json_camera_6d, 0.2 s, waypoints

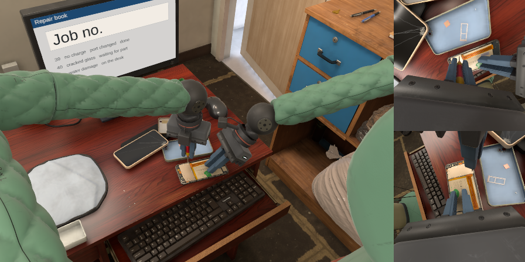R 41 103 1029, -67 66 35, -32 -68 65, 13. L -25 62 1016, -4 70 71, 96 23 -18, 13. Base. Camera 824, 4 -70 -71
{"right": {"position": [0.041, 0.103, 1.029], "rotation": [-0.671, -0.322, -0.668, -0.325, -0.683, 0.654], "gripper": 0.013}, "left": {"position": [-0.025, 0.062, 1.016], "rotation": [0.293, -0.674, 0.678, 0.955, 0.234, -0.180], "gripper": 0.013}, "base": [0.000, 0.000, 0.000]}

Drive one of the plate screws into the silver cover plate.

{"right": {"position": [0.041, 0.108, 1.033], "rotation": [-0.676, -0.317, -0.665, -0.326, -0.680, 0.656], "gripper": 0.013}, "left": {"position": [-0.026, 0.061, 1.016], "rotation": [0.097, -0.706, 0.701, 0.995, 0.096, -0.041], "gripper": 0.000}, "base": [0.000, 0.000, 0.000]}
